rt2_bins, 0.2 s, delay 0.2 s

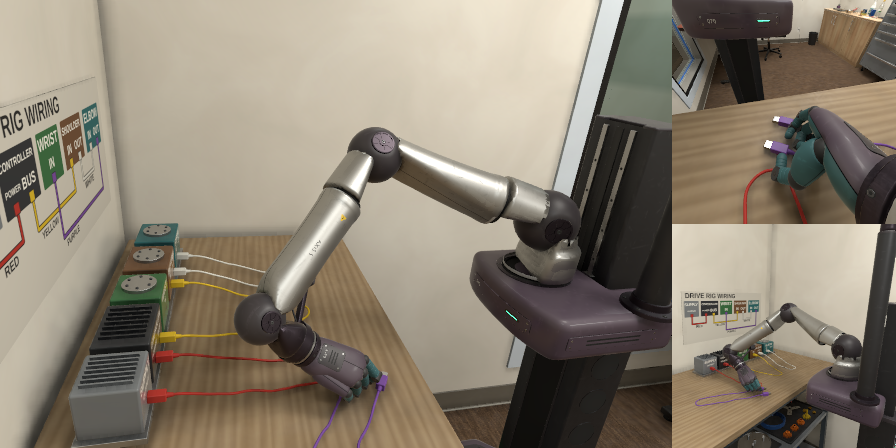R 439 60 830, -31 -46 -83, -83 55 0, 14, tips 17 27 106, 17 68 108, 6 43 74, -10 40 65, -22 39 59. Base. Camera 651 678 1380, -24 -90 -37, -97 23 7

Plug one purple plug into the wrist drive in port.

0 128 128 128 128 128 128 217 128 128 128 128 128 128 128 128 128 128 128 128 128 128 128 128 128 128
